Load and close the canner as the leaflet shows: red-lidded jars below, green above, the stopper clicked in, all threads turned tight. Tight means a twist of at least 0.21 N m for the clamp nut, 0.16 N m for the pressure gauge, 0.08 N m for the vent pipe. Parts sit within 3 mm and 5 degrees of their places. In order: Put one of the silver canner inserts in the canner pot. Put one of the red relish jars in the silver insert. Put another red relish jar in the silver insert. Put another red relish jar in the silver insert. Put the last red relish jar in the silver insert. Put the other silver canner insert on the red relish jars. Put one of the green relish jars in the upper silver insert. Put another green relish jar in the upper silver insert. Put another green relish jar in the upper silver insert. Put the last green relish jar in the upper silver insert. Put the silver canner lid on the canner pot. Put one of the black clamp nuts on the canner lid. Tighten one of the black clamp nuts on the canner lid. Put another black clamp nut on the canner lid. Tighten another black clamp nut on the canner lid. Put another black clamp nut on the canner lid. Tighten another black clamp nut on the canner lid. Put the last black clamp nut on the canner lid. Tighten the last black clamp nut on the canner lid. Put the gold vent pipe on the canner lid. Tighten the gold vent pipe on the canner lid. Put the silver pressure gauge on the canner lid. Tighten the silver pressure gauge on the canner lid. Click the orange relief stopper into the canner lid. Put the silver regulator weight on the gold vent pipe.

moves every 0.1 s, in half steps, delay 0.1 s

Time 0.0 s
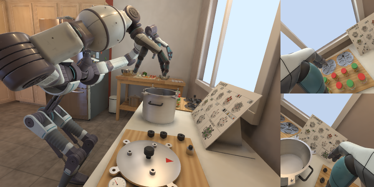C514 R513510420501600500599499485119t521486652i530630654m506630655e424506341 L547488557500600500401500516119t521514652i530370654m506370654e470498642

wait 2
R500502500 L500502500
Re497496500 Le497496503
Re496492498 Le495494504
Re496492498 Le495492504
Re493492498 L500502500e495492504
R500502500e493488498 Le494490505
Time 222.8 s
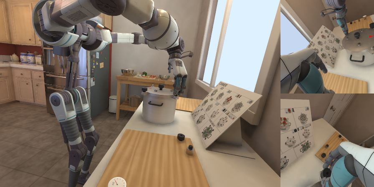C514 R554534434500599517501517401022t521536653i534580654m508579654e472446377 L569515531500600500455500589037t521481654i521403655m509445593e485442639

R500502500501496502500t502513496m500495498
R500502500501492502500t501506498i499497499m500498499
R500502500500488500500t500499500i500501500m500501500
R500502500500486500500
R500502500500482500500t499499500m500501500e494492492
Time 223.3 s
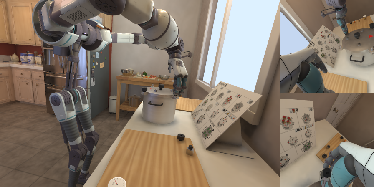C514 R554534434498599517509517402025t522534653i534581654m508579654e471446376 L569515531500600500455500589037t521481654i521403655m509445593e485442639

R503502500502472499500i500501500m500501500
R503500500503456500500t499498500i500502500m500503500
R503500500503440500500t500496500i500504500m500505500e474492472
R501502502502418499500i500503500
R501502502502400499500t500498500e452494452
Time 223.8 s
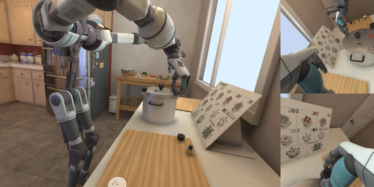C514 R554534434490599514555517418033t521531653i534585654m508584654e465444370 L570515531500600500455500589037t521481654i521403655m509445593e485442639

R501500502503394500500
R501498502504396499500e453494456
R500502500504406499500m501501500e460492465
R501500502504414499500m501501501
R501496502504420499500e474508478
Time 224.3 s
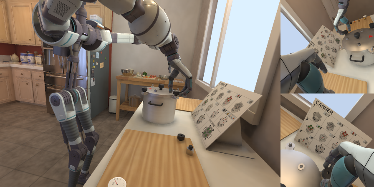C514 R554534434482598499598518495035t521530653i534585654m509586654e455443361 L569515531500600500455500589037t521481654i521403655m509445593e485442639

R498500501504426499500
R501500502504428499500
R500502500504430502500e496524493
R500502500504432502500
R501498502503430500500e508520504
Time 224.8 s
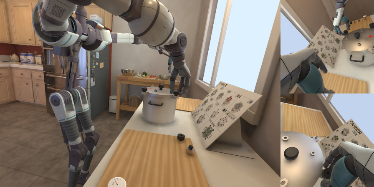C514 R554534433486598489579518558035t521530653i534585654m509586655e453448358 L569515531500600500455500589037t521481654i521403655m509445593e485442639

R500500500503430500500
R498498501503428500500e520530515
R497502503503422503500
R500498503501416502500e536532530
R498502501501410502500
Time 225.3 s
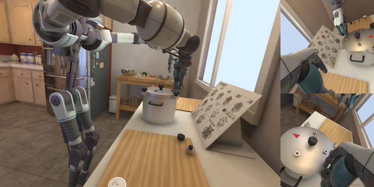C514 R554534433498599483521517596035t521530653i534585654m509586655e458456362 L569515531500600500455500589037t521481654i521403655m509445593e485442639

R498500501500404503500e550522547
R497500500500396503500
R498498501500390503500e556506560
R497500500497388503500
R497498500497388503500e550492560
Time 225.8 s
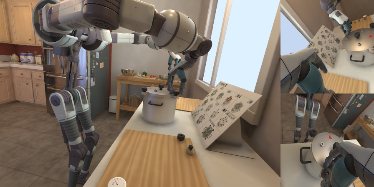C514 R554534433514598489431518570035t521530653i534585654m509586655e471460375 L569515531500600500455500589037t521481654i521403655m509445593e485442639

R497500500497388503500
R499500498497390503500e533484545
R499500498497410503500
R500498500496436501500
R499500498496464501500
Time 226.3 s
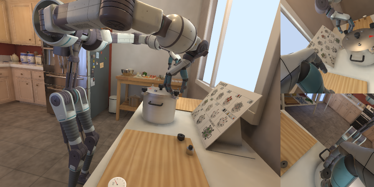C514 R554534434518598503402518491035t521530653i534585654m509586655e478457384 L570515531500600500455500589037t521481654i521403655m509445593e485442639

R499500498498486501500
hold
hold
R501500502497504500500m500499500
R501500502497508500500t500503500i499497500m500495500e500494503
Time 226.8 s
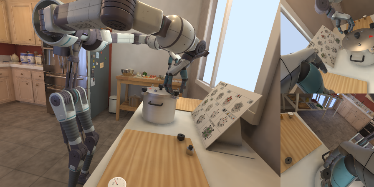C514 R554534434517598503403517485035t521530653i534585654m509586655e478457385 L569515531500600500455500589037t521481654i521403655m509445593e485442639

R500500500500512500500t500504500i499496500m500495500
R500500500500514500500t500504500i500496500m500495500
R500502500500520500500t500503500i500501500m500495500
R500500500500528500500t500500501m500495500
R500500500500542500500t500502500i500498500m500498499e494504490
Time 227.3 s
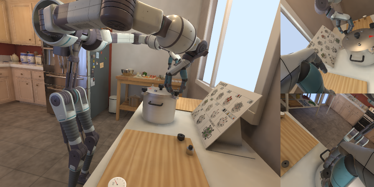C514 R554534434517598499402517503027t521533653i534583654m509580655e478458384 L569515531500600500455500589037t521481654i521403655m509445593e485442639

R501500502500560500500t501508498i499494499m499496498
R501500502500584500500t502515496i499492498m499494497e480508473
R502500499500602500500t503517495i499493498m499493497
R502500499500610497500t503517495i499492498m500493497e458506447
R500500500500612497500
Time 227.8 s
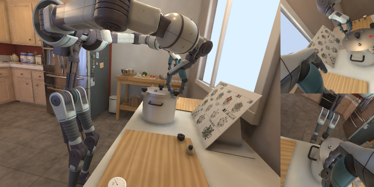C514 R555535434512598486434518573023t521536653i533580654m509578654e472460376 L570515531500600500455500589037t521481654i521403655m509445593e485442639

R499500498502612499500e446494438
R500500497502608499500m500493498
R499500498502600499500e445480447
R499500498500594497500
R499500498500588497500e457468461
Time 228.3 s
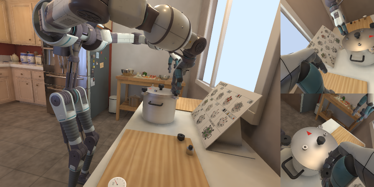C514 R555535433495598482523519595023t520535653i533580654m509578654e459455363 L570515531500600500455500589037t521481654i521403655m509445593e485442639

R497500500500580497500
R497502500500574497500
R497502500499572498500e478458490
R497502500499572498500
R497502500499570498500
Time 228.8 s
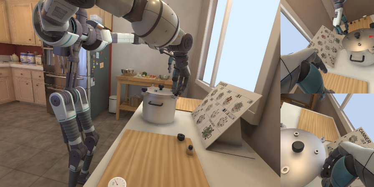C514 R555534433486598490580518557023t520535653i533580654m509578654e453445359 L570514531500600500455500589037t521481654i521403655m509445593e485442639

R497502503499570498500e499486498
R497502503497574500500e500512497
R498502501498576501500
R498502501497580500500
R497502503497586500500
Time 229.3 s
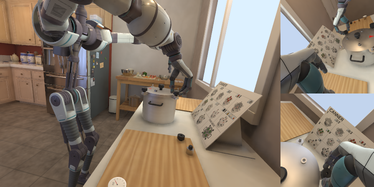C514 R555534433483599502598517491023t520535653i533580654m509577654e454445359 L569515531500600500455500589037t521481654i521403655m509445593e485442639

R497502503496592501500e538490533
R497502503497598503500
R498502504496606501500e554494552
R497502503496612501500
R498500501497610503500e556506560
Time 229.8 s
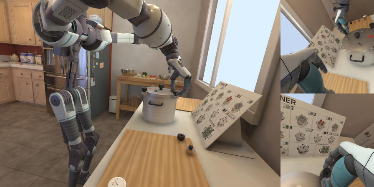C514 R554535433493598516549518415023t520535653i533580654m509578654e465445370 L569515531500600500455500589037t521481654i521403655m509445593e485442639

R500500503497590503500t504517496
R500500503497562503500
R501500502497534503500
hold
hold
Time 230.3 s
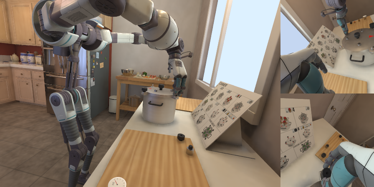C514 R554535434500599517501517401023t521535653i533580654m509578654e472447377 L569515531500600500455500589037t521481654i521403655m509445593e485442639

hold
R503500500501496502500t503510498i499495499m500496499
R503500500501492502500t500502500i500499500m500499500
R503502500500488500500t500499500i500501500m500501500
R503502500502486499500e496492495
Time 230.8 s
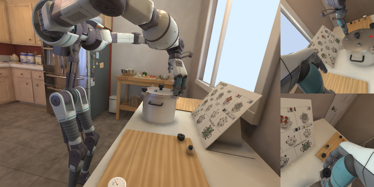C514 R554535433499599517506517402025t521534653i534581655m509579655e471447377 L569515531500600500455500589037t521481654i521403655m509445593e485442639

R503502500502480499500t500499500i500501500m500501500
R503500500500472500500m500501500
R501500502500456500500t500496500i500504500m500504500
R503500503503440500500e474492472
R501500502503418500500t500498499m500503499
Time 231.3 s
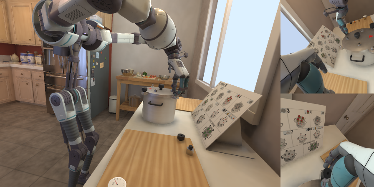C514 R554535434493598516540517410033t520531653i534585655m509583655e467445372 L570515531500600500455500589037t521481654i521403655m509445593e485442639

R503500500502400499500i500499500e452494452
R501502502503394500500t500501500
R501500502504396499500i500499500m500502501e451494455
R500502500504406499500t501500501i500501500e459490464
R500500503504414499500
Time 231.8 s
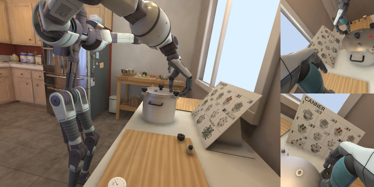C514 R554535434482598502596518479034t521531653i534585655m509585655e456443362 L569515531500600500455500589037t521481654i521403655m509445593e485442639

R501498502504420499500e474508478
R500498500504426499500
R500498500504428499500
R498504501504430502500
R500502500504432502500e503526497
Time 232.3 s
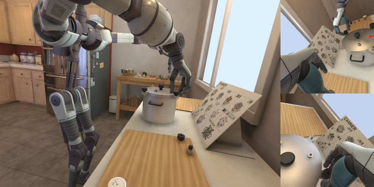C514 R554535434485598491586518548034t521530653i534585655m509586655e452447358 L569515531500600500455500589037t521481654i521403655m509445593e485442639

R500500500503430500500e508516504
R498498501503430500500
R498498501501428502500e520530515
R498502501501422502500
R498500501503418503500e534532529
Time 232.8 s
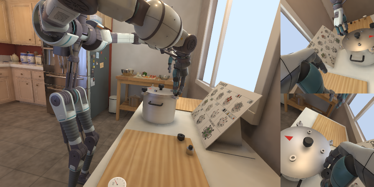C514 R554534433495598483536517592034t521530653i534585654m509586655e456454361 L569515531500600500455500589037t521481654i521403655m509445593e485442639

R497502500501410504500
R498500501500402503500e550522547
R497502503500396503500
R497498503500392503500e556508560
R496500501500388503500
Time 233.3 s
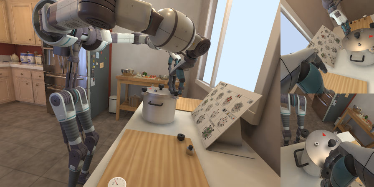C514 R554535433511598486448517584034t521530653i534585654m509586655e468460372 L570515531500600500455500589037t521481654i521403655m509445593e485442639

R497498500497388503500e549492561
R497502497497388503500
R500498497497388503500e533482545
R499502498497408503500
R498500501496436501500
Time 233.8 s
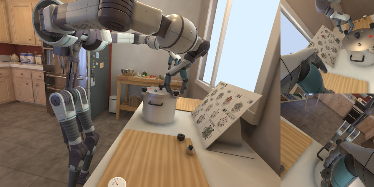C514 R554535434518598502402518501034t521530653i534585654m509586655e477458384 L569515531500600500455500589037t521481654i521403655m509445593e485442639

R499498498496464501500
hold
hold
R500502500
hold
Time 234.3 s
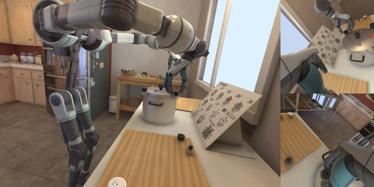C514 R554535434517598503403517485034t521530653i534585654m509586655e478457385 L569515531500600500455500589037t521481654i521403655m509445593e485442639

hold
R500500500500504500500t500503500i500498500m500497500
R500500500500508500500t500505500i500495500m500494500e500494500
R500500500500512500500t500505500
R498498501500514500500t500505500i500495500m500494500
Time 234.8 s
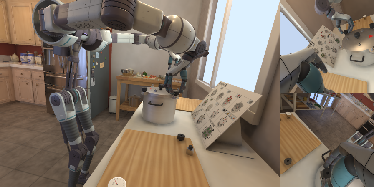C514 R554535434517598501402517490027t521534653i534582655m509581655e478457385 L569515531500600500455500589037t521481654i521403655m509445593e485442639

R498500501500518500500t500499500i500500499m500494500
R500500500500526500500t501512497i499495499m500494498
R500500500500542500500t503525492i498489497m499490495
R501500502500560500500t504535487i498484495m499485492e489506483
R501500502500584500500
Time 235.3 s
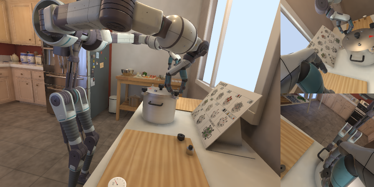C514 R554535434517598495404517523022t521536653i533580654m509578654e477459383 L570515531500600500455500589037t521481654i521403655m509445593e485442639

R500500500500602497500i498484495e468508459
R500500500500610497500
R500500500502612499500e451500442
R500500500502610499500
R500500500500608497500e443488438
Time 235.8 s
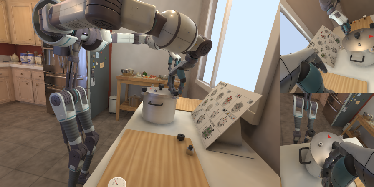C514 R555535434505598482469518593022t520536653i534579654m509578654e467459370 L569515531500600500455500589037t521481654i521403655m509445593e485442639

R500500500500602497500
R499502498500594497500e451474455
R499502498500586497500
R500502500500580497500t506534487e466464471
R498502501500576497500
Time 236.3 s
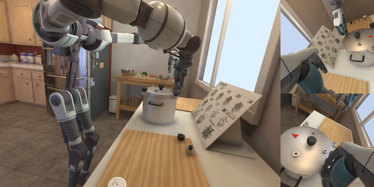C514 R555535433490598485551518584022t520536653i534579654m509578654e456452360 L569515531500600500455500589037t521481654i521403655m509445593e485442639

R498502501499574498500
R498502501499572498500e487456497
R498502501497570500500
R498502501497570500500e497488500
R497504503497572500500e498536491
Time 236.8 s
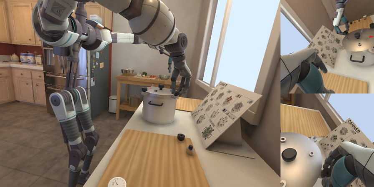C514 R555535433483598495593517533022t520536653i534579654m509578654e452444359 L569515531500600500455500589037t521481654i521403655m509445593e485442639

R500504503497576500500e502568493
R500502503497580500500e508586501
R500502503496590501500t508534488e523570515
R500502503496600501500
R498502501496606501500
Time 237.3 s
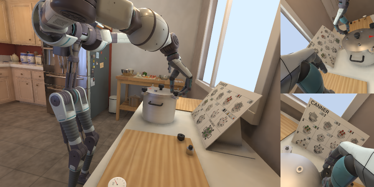C514 R554535433485598509588517456022t518536653i534579654m509579654e456461360 L569515531500600500455500589037t521481654i521403655m509445593e485442639

R498502501496604501500e552498550
R498502501497582503500t513534488m499483494e547484547
R498502501497556503500
R497502500497530503500t518534488i497488496m498481493
hold
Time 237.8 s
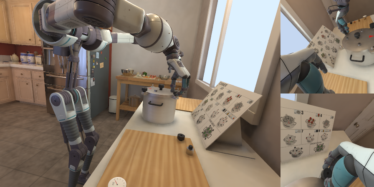C514 R554535434494599516544517412020t512537652i535577654m509580655e464460368 L569515531500600500455500589037t521481654i521403655m509445593e485442639

Rt520533488i497487496
hold
Rt515524493i497490497m500488495
R503500500t504507499i499497499m500497499
Rt499500500i499500500m500501500
R501498502t500499500i499501500m500501500
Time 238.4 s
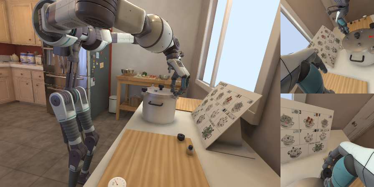C514 R554535433493599515544517412022t512536652i535578654m508579655e465460368 L569515531500600500455500589037t521481654i521403655m509445593e485442639

Rm500501500
R500498500t501500500i500501500m500501500
R500494500t501497500i500503500m500503500
R500482500t504492500i500508500m501507500
R500468497500498500500t507491500i499510499m501510499
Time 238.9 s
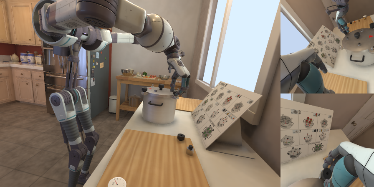C514 R554533434493599515543517411031t513532652i535583654m508584655e465459369 L570515531500600500455500589037t521481654i521403655m509445593e485442639

R500456487500492500500t507495501i499506500m501506500
R500454472499482498500t505499501i499501501m500501500e474470475
R500472450498468494500m500498500e453478456
R499496433497456490500t502501500i500499500e436496442
R498518423497450490500e426510437
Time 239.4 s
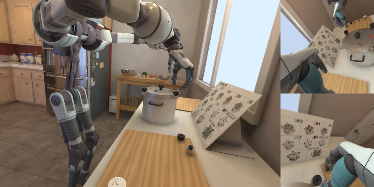C514 R554524424494599511563513423040t520528653i534588655m509589654e455454360 L569515531500600500455500589037t521481654i521403655m509445593e485442639

R501530423497450490500e424516441
R501552429495454491500e430524451
R500574438496458493500e439532462
R499588446498462494500e449536470
R500594450498466494500e459538477
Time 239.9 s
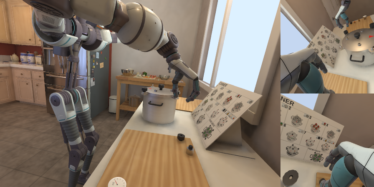C514 R555539405497600504589505455040t521528653i534588654m509588654e439461348 L569515531500600500455500589037t521481654i521403655m509445593e485442639

R500596450498468494500e466538481
R499592452498468494500e470534486
R499580459498472494500e477528491
R499572467497478497500e486526496
R498564478499486498500e494524500
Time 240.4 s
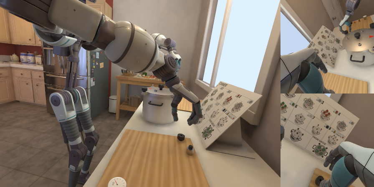C514 R555562393499600500598501481040t521528653i534588654m509588654e433469346 L569515531500600500455500589037t521481654i521403655m509445593e485442639

R501552489500492497500e498520501
R502538496
R499526498
R499510498
hold
